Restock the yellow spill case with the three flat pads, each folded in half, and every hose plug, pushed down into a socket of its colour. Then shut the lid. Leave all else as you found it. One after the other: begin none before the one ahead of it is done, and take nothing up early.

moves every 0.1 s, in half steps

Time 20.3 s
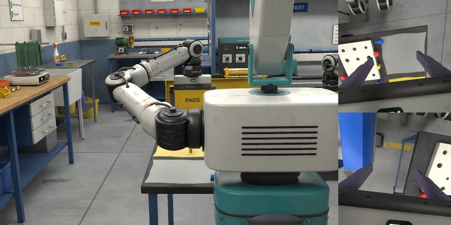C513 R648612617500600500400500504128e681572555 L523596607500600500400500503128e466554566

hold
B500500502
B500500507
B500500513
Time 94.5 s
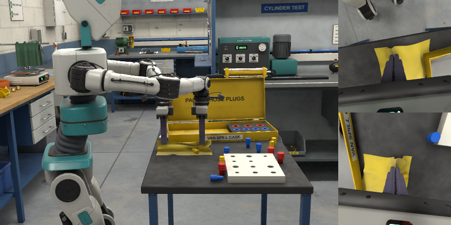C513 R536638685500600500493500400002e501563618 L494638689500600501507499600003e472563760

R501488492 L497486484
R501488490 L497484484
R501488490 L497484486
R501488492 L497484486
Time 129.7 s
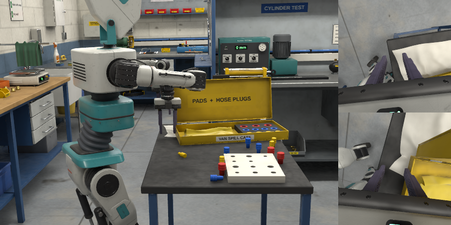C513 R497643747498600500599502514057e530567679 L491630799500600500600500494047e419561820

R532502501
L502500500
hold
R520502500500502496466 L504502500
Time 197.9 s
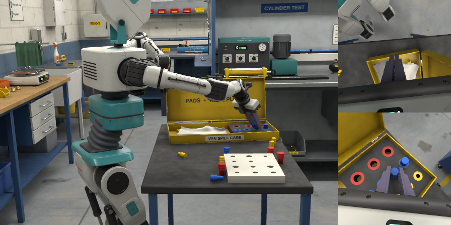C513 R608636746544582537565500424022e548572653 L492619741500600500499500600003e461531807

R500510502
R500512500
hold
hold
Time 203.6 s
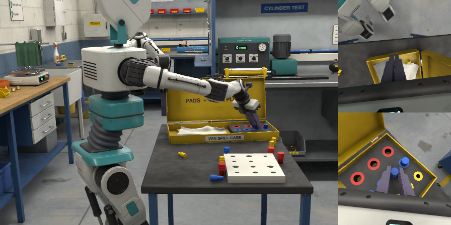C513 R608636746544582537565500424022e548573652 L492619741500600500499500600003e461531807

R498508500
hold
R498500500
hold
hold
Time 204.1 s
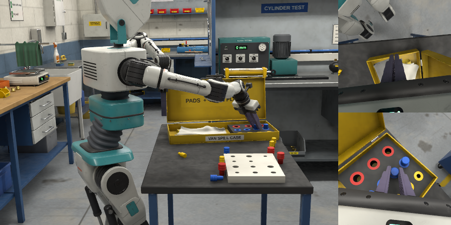C513 R608637746544582537565500424022e548573652 L492619741500600500499500600003e461531807

R500500500500500502515
hold
hold
hold
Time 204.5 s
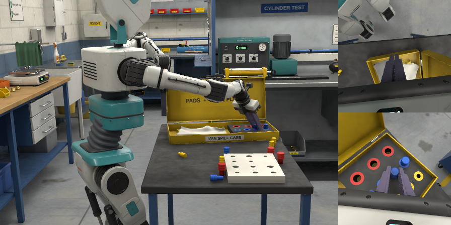C513 R608637746543582537565500424030e548573653 L492619741500600500499500600003e461531806

hold
R500500500
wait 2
R498486498500500500496
R496470496
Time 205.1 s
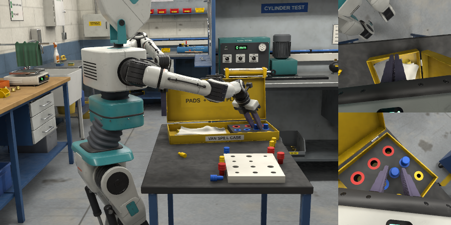C513 R608636746543582537565500424037e548573652 L492619741500600500499500600003e461531806

R501458486
R504454472
R513460447e506472450
R521474423
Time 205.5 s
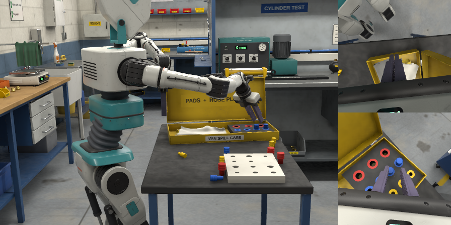C513 R609627739544582537565500424033e549568645 L492619742500600500499500600003e461531807

R521488413
R520500411
R520506411
R518508411
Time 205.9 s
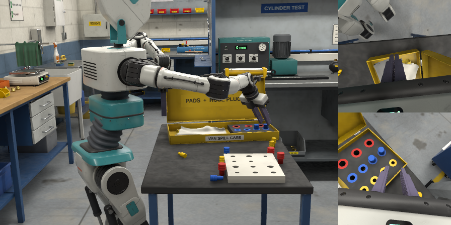C513 R613626719544582537565500424033e547566629 L492619741500600500499500600003e461531807

R516512411
R516516411
R513522419
R510530431
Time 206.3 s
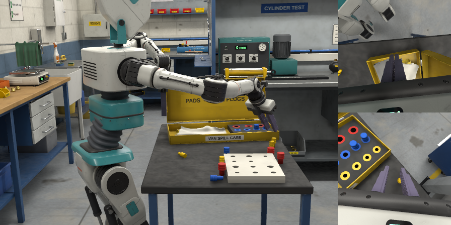C513 R616628702544582537565500424033e542567615 L492619741500600500499500600003e461531807

R508538456
R506544480
R504538496
R502526502
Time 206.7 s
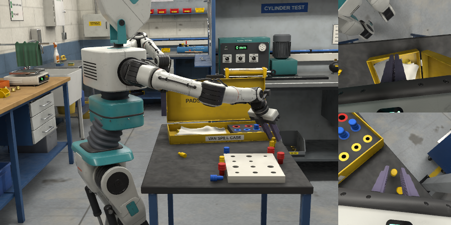C513 R618637694543582537565500424033e541569613 L492619741500600500499500600003e461531807

R500514502
hold
hold
R500500500500500500467
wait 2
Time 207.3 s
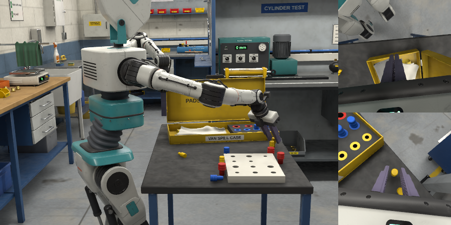C513 R618639694543582537565500424033e541570613 L492619741500600500499500600003e461531806

hold
hold
hold
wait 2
R500486502
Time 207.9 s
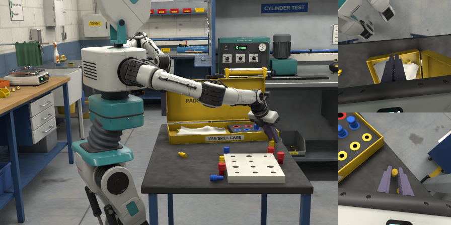C513 R618639694543582537565500424018e541570613 L492619741500600500499500600003e461531806

R502472502
R501458506
R501450514
R503444534e512478519
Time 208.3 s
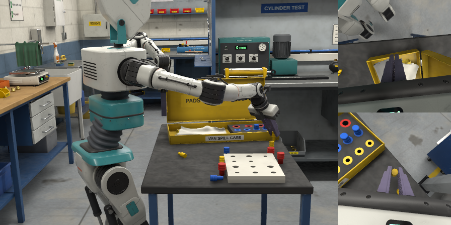C513 R618631696543582537565500424018e541567613 L492619741500600500499500600003e461531806

R503448554
R506462567
R506478575
R507490581
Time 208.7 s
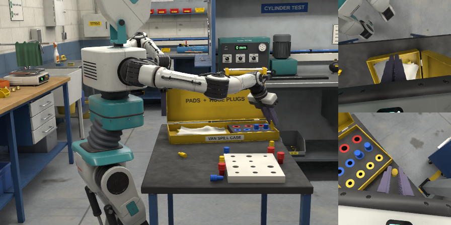C513 R619622710543582537565500424018e546565624 L492619741500600500499500600003e461531806

R507498581500500498500
R506508575
R505518565
R504526549
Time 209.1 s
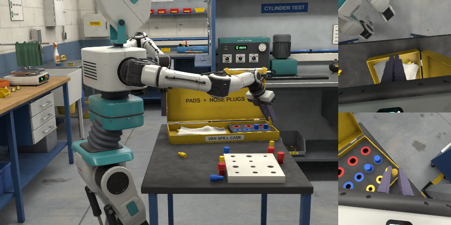C513 R621624727543582537565500424018e549566640 L492619741500600500499500600003e461531806

R503530532
R502528518
R501522508
hold
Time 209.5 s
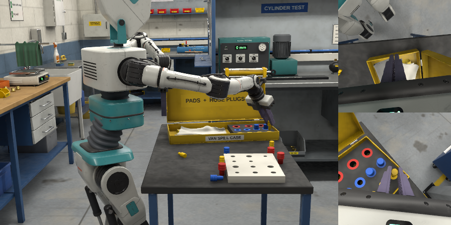C513 R621630731544582537565500424018e549569645 L492619741500600500499500600003e461531806

hold
R498500500
hold
hold
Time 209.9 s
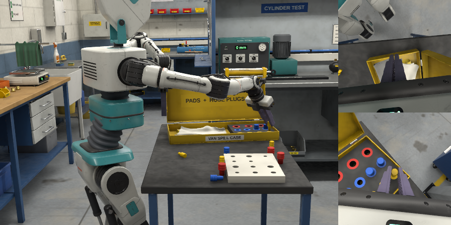C513 R621630732544582537565500424018e549569645 L492619741500600500499500600003e461531806

R500504498
R500506498
R500510498
R500512500
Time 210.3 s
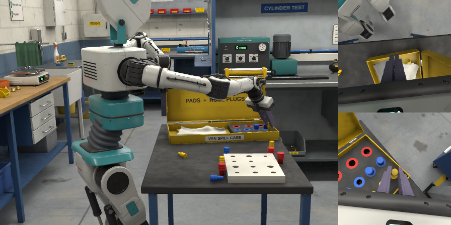C513 R621631731544582537565500424018e549569645 L492619741500600500499500600003e461531807

R500514502
R500516502
R500518500
R500520500
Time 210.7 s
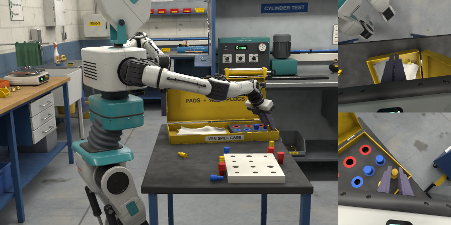C513 R621635731544582537565500424018e548571645 L492619741500600500499500600003e461531807

R500520500
R500518500
R500512500
hold
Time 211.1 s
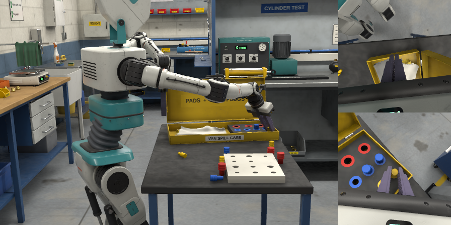C513 R621637731544582538565500424018e548572646 L492618741500600500499500600003e461531806

R498506500
R498502500
hold
R500500500
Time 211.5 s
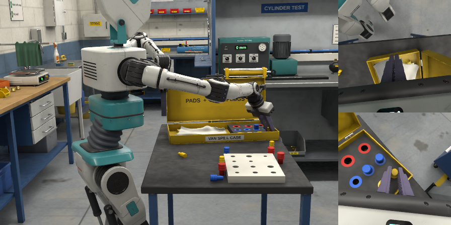C513 R621637731544582537565500424018e548572646 L492619741500600500499500600003e461531807

hold
hold
R500500500500500500515
hold
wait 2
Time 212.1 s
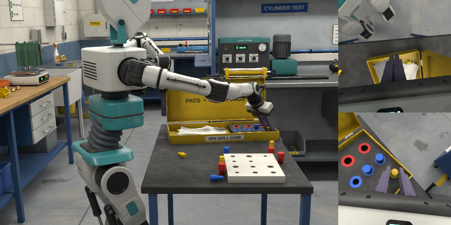C513 R621637731544582537565500424033e548572646 L492619741500600500499500600003e461531806

hold
hold
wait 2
R498486498
R496472496
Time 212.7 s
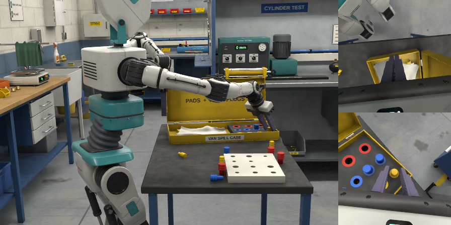C513 R621635731544582537565500424033e548572645 L492619741500600500499500600003e461531807

R497458488
R494454475
R492460449
R490474425
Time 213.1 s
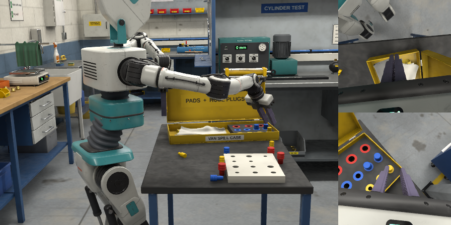C513 R619626723544582537565500424033e548568637 L492619742500600500499500600003e461531807

R489488413
R485500412
R485506414e477488422
R485510412
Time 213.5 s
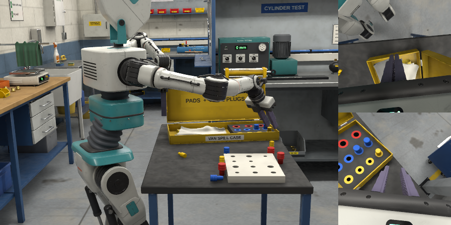C513 R616626703544582537565499424033e544566619 L492619741500600500499500600003e461531807

R483512412
R483516416
R484524422
R487530435
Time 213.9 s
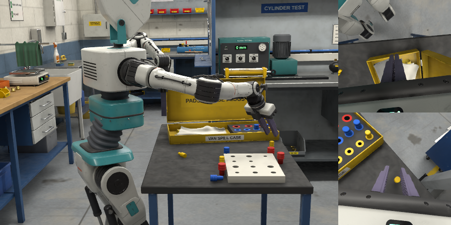C513 R613629687544582537565500424033e537564604 L492619741500600500499500600003e460531807

R493538459
R497544484
R500538496
R502524502
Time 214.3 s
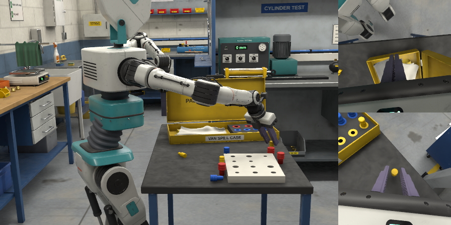C513 R612638681544582537565500424033e535566601 L492619741500600500499500600003e461531807

R502512502
hold
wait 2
R500500500500500500467
hold
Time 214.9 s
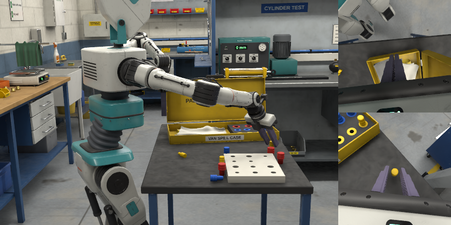C513 R613639682544582537565500424033e535566602 L492619741500600500499500600003e461531806

hold
hold
R500500500
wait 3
R500486500
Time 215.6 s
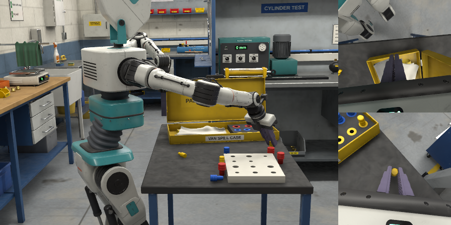C513 R613639682544582537565500424018e535566602 L492619741500600500499500600003e461531806

R500472502
R499458508
R499448516
R499442536
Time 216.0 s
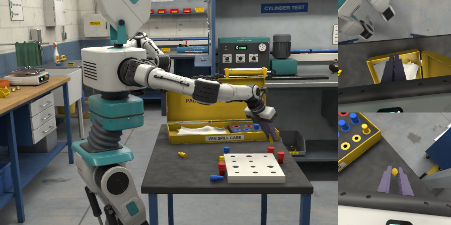C513 R612630683544582537565500424018e535564602 L492619741500600500499500600003e461531806

R497446558
R496464572
R495480580e530498551
R495492584e529500557
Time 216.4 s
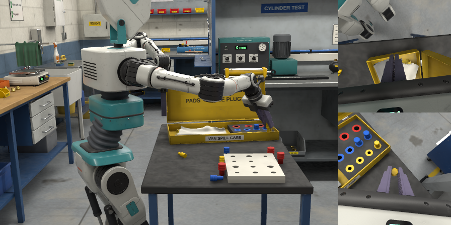C513 R611622699543582537565500424018e541564611 L492619741500600500499500600003e461531806

R495496584e527504560
R493500586
R493502584
R495508578
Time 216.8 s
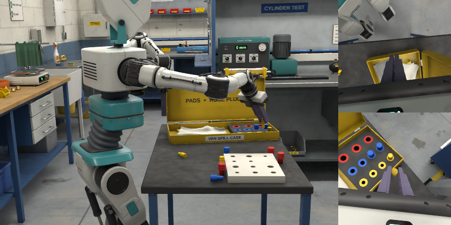C513 R610622717543582537565500424018e547565626 L492619741500600500499500600003e461531806

R496516570
R496526552
R497530536
R498528518
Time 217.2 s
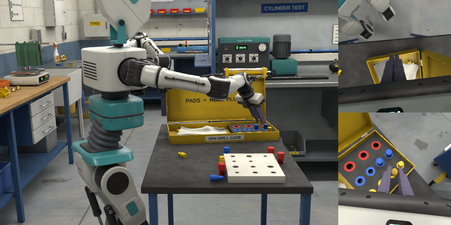C513 R609627729543582537565500424018e548568636 L492619741500600500499500600003e461531806

R499522508
R500512502
hold
hold
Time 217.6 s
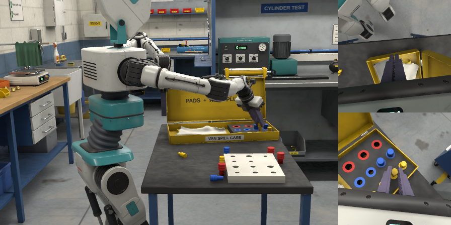C513 R609630730544582537565500424018e548569638 L492619741500600500499500600003e461531806

hold
R500502498
R500506498
R500510500
R500514500
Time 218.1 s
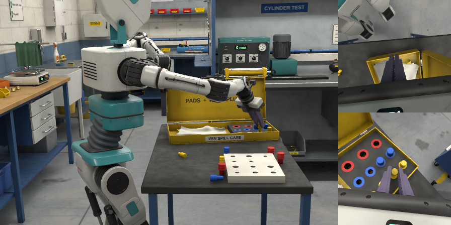C513 R609632730544582537565500424018e548570637 L492619741500600500499500600003e461531807

R498516500
R500518500
R500518500
R500518500
